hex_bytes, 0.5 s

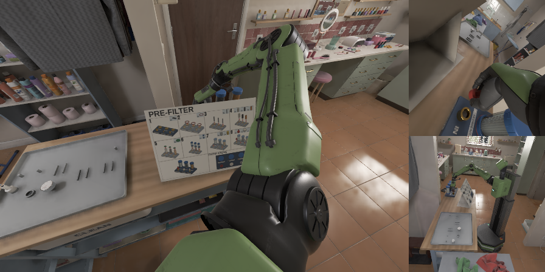R -11 450 571, -3 100 2, -97 -3 -23, 22, tips 15 28 124, 23 65 125, 6 66 125, -10 43 56. Base. Head -49 48. Camera 562, 0 75 66, 100 0 0

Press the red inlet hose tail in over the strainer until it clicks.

7E076A81E7F2734679ED3800800800800800800800800800800800800800800803800800
